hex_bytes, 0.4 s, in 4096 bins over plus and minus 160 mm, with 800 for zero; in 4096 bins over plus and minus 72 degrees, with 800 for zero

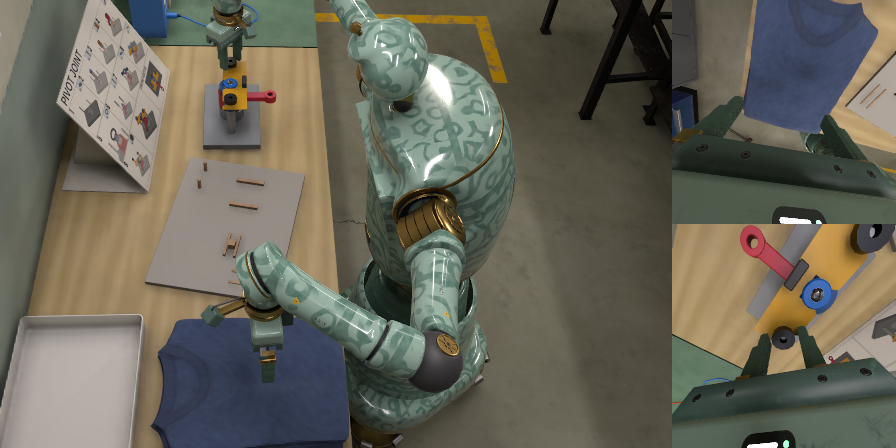R -173 1227 1519, 0 100 0, -59 0 -81, 38. L -39 1139 669, 0 100 0, -15 0 99, 110. Base. Camera 2164, 5 77 64, 100 -7 0

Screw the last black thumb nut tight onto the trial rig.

8087F8803801800939FFF8008008008008008000008007FF7FE
